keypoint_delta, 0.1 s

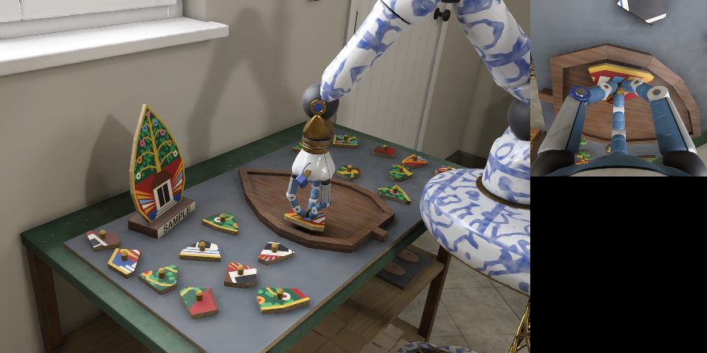R 132 582 990, 1 100 0, -63 1 77, 7, tips 0 -11 147, 11 7 147, -9 5 146. Base. Camera 653, 3 45 89, 100 -6 0

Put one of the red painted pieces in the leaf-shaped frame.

R500502499495500506504500495t500509495i490492494m509495495 B500500500
